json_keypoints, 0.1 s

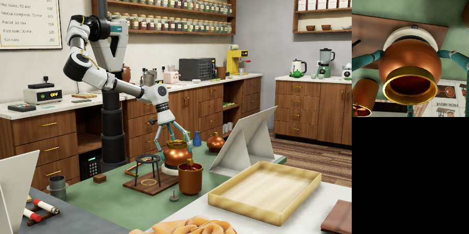R 580 -135 811, 33 4 -94, 36 92 16, 126, tips 0 -68 199, 59 36 200, -62 36 200. Base. Camera 1516 -1332 1292, -60 77 -20, 79 61 -1
{"arm": {"points": [540.3, -139.1, 924.1, 553.1, -201.8, 798.9, 606.0, -67.3, 822.6], "thumb": [0.0, -68.1, 199.2], "index": [59.3, 35.7, 199.8], "middle": [-62.0, 35.7, 199.6]}, "base": [0.0, 0.0, 0.000]}

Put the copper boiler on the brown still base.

{"arm": {"points": [540.1, -138.1, 924.8, 553.4, -200.6, 799.7, 605.9, -66.7, 823.4], "thumb": [0.0, -69.1, 199.2], "index": [60.4, 36.7, 199.8], "middle": [-63.0, 35.7, 199.6]}, "base": [0.0, 0.1, 0.000]}
